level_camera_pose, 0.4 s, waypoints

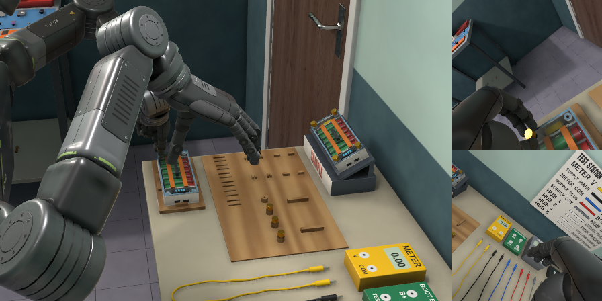R -20 498 811, 0 100 0, 98 0 19, 96, tips 15 -12 123, 21 106 124, 4 106 125, -13 107 122, -28 104 102. L -156 801 1326, 0 100 0, 21 0 -98, 7, tips 15 -37 124, 24 -59 125, 6 -59 125, -10 -43 56, -22 -42 51. Base. Camera 856, 0 52 85, 100 0 0
R495625453500600500598500519096t500500500i500500500m500500500r500500500l500500500 L461700582500600500521500402007t500500500i500500500m500500500r500500500l500500500 B500500500

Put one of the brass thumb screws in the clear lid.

L461701582499600500529500404000t500493498i499503499m501505498r501500500l501501501
